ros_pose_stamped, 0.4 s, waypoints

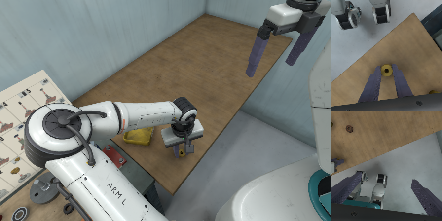R 410 -161 316, 0 0 -100, 0 -100 0, 128. L 376 129 17, 0 0 -100, 1 100 0, 29. Base. Camera 95 249 658, 61 -16 -78, -31 -95 -6
right_pose: {position: {x: 0.4097, y: -0.1610, z: 0.3164}, orientation: {x: -1.000, y: 0.000, z: 0.000, w: 0.001}}
right_gripper: {position: 0.1280}
left_pose: {position: {x: 0.3755, y: 0.1288, z: 0.0168}, orientation: {x: 0.005, y: 1.000, z: 0.000, w: 0.000}}
left_gripper: {position: 0.0288}
base: {forward: 0.0000, left: 0.0000, turn_left: 0.000}

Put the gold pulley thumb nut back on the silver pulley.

right_pose: {position: {x: 0.4096, y: -0.1610, z: 0.3165}, orientation: {x: -1.000, y: 0.000, z: 0.000, w: 0.001}}
left_pose: {position: {x: 0.3809, y: 0.1553, z: 0.1321}, orientation: {x: -0.212, y: 0.977, z: -0.001, w: 0.001}}
left_gripper: {position: 0.0000}
base: {forward: -0.0001, left: 0.0000, turn_left: 0.000}
